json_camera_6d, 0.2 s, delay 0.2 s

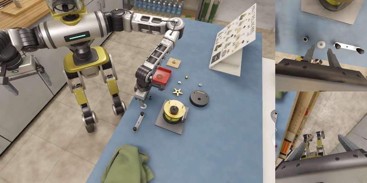R -398 -17 633, 2 61 79, -93 30 -21, 110. L 32 50 892, 2 61 79, -41 73 -55, 43. Base. Camera 793, -2 -61 -79
{"right": {"position": [-0.398, -0.017, 0.633], "rotation": [0.364, 0.736, -0.571, -0.931, 0.301, -0.205], "gripper": 0.110}, "left": {"position": [0.032, 0.050, 0.892], "rotation": [0.914, 0.310, -0.262, -0.405, 0.732, -0.547], "gripper": 0.043}, "base": [0.000, 0.000, 0.000]}

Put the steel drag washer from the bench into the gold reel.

{"right": {"position": [-0.398, -0.017, 0.633], "rotation": [0.364, 0.736, -0.571, -0.931, 0.301, -0.205], "gripper": 0.110}, "left": {"position": [0.033, 0.058, 0.901], "rotation": [0.913, 0.311, -0.262, -0.406, 0.731, -0.548], "gripper": 0.043}, "base": [0.000, 0.000, 0.000]}
